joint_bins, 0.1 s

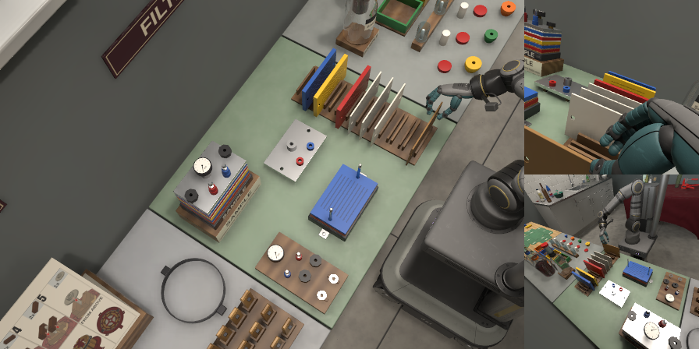R joints 24 -16 -31 139 53 62 -75, 317 -100 921, 12 51 -85, 99 -1 14, 16, tips 13 25 104, 17 54 106, 3 54 105. Torso joints 430. Base. Camera 220 682 2215, 28 -28 -92, -83 -56 -8

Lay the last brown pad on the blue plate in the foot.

127 132 126 130 131 126 122 49 128 128 128 128 128 128 128 128 128 128 128 128 128
